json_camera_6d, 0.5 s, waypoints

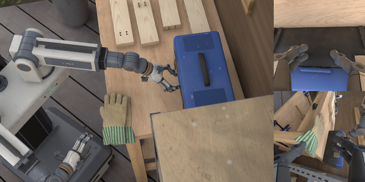R -205 216 1648, 46 -59 66, 8 -72 -69, 60, tips 0 -39 145, 12 38 146, -12 38 146. L 169 -45 1742, 79 31 53, 2 -88 48, 50, tips 0 34 145, 12 -33 146, -12 -34 147. Camera 2496, -8 -48 -88
{"right": {"position": [-0.205, 0.216, 1.648], "rotation": [-0.883, -0.375, 0.283, 0.083, -0.717, -0.692], "gripper": 0.060, "thumb": [0.000, -0.039, 0.145], "index": [0.012, 0.038, 0.146], "middle": [-0.012, 0.038, 0.146]}, "left": {"position": [0.169, -0.045, 1.742], "rotation": [-0.615, 0.367, 0.698, 0.018, -0.878, 0.478], "gripper": 0.050, "thumb": [0.000, 0.034, 0.145], "index": [0.012, -0.033, 0.146], "middle": [-0.012, -0.034, 0.147]}}

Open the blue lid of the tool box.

{"right": {"position": [-0.205, 0.216, 1.648], "rotation": [-0.883, -0.375, 0.283, 0.083, -0.717, -0.692], "gripper": 0.060, "thumb": [0.000, -0.040, 0.145], "index": [0.012, 0.038, 0.146], "middle": [-0.012, 0.038, 0.146]}, "left": {"position": [0.217, -0.052, 1.745], "rotation": [-0.411, 0.432, 0.803, 0.012, -0.878, 0.478], "gripper": 0.050, "thumb": [0.000, 0.034, 0.146], "index": [0.012, -0.033, 0.147], "middle": [-0.012, -0.033, 0.147]}}
